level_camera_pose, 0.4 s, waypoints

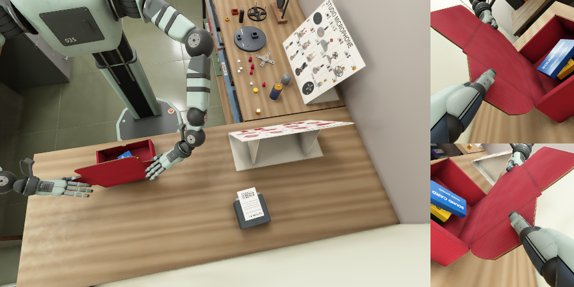R -520 824 136, 20 98 0, 98 -20 -5, 23, tips 47 87 62, 22 119 83, 4 127 88, -15 122 82. L -176 824 227, -18 98 -12, 83 22 52, 26, tips 46 -87 63, 23 -122 80, 4 -129 86, -15 -122 82. Base. Camera 1754, 1 93 36, 100 -2 0
R370706284520598500598480495023t500500500i500500500m500500500r500500500 L456706307482598488583522552026t500500500i500500500m500500500r500500500 B500500500

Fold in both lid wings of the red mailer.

R369706289519598493592480466023t500500501i500501498m500502497r500501499 L455706312486598483564522574026t501501500i500501502r499500500
